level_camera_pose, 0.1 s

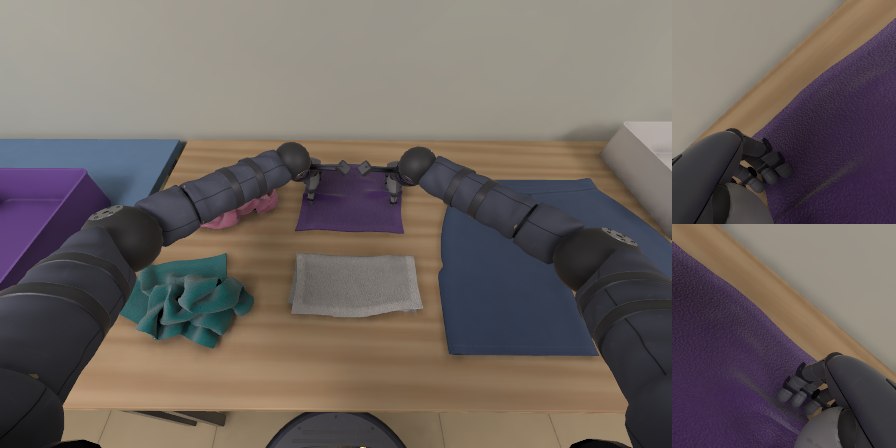R 148 577 559, 0 100 2, 3 -2 100, 48, tips 15 20 124, 21 81 126, 4 85 125, -13 84 122, -27 86 109. L -60 576 573, 0 100 3, -11 3 -99, 51, tips 15 -16 124, 21 -82 126, 4 -84 125, -13 -82 122, -28 -84 109. Base. Head 0 52. Camera 1393, 0 78 62, 100 0 0
R537644390500600502503498600048t500500500i500500500m500500500r500500500l500500500 L485644393500600503489503401051t500500500i500500500m500500500r500500500l500500500 B500500500 E500500

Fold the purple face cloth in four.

R537646390501600502503498600036t501506500i500494499m500493500r500491500l500491500 L485645394500600503489503401048t501500500i500501500m500502500r500502500l500503500
